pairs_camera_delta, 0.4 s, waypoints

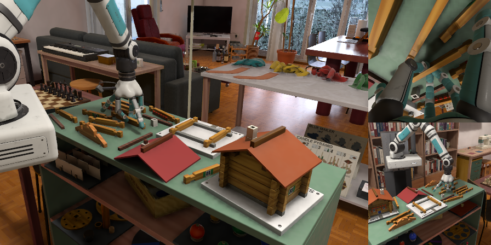R -205 -18 1177, -2 92 39, 65 -28 70, 10, tips 0 -13 146, 111 -36 131, 7 11 145, -7 11 146, -111 -36 130. Base. Camera 470, 3 -92 -39

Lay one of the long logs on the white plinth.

position x=+17 y=-28 z=-24 grip=-10 thumb thumb_x=+0 thumb_y=+20 thumb_z=-13 index index_x=-10 index_y=+3 index_z=+8 middle middle_x=-8 middle_y=-15 middle_z=-10 ring ring_x=+9 ring_y=-15 ring_z=-11 little little_x=+10 little_y=+3 little_z=+8 | base forward=+0 left=-1 turn_left=+0.0
